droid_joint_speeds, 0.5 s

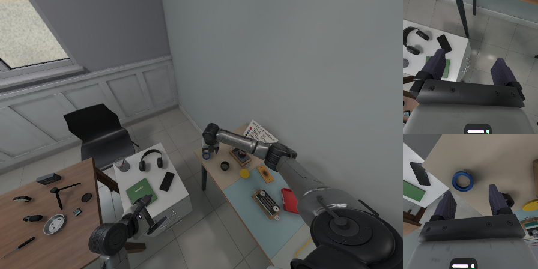R joints 33 46 -40 85 54 -89 60, 521 -385 68, 0 0 -100, -60 -80 0, 67. L joints 11 2 -19 116 43 -97 122, 427 17 163, 13 -68 -72, -98 0 -18, 94. Torso joints 555. Base. Camera 217 -51 769, 48 -42 -77, -66 -75 0

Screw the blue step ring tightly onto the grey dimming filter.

[0.09, -0.06, -0.16, -0.13, 0.03, 0.10, -0.84, 0.28, 0.00, 0.00, 0.00, 0.00, 0.00, 0.00, 0.00, 0.00, 0.000, 0.000, 0.000, 0.000]
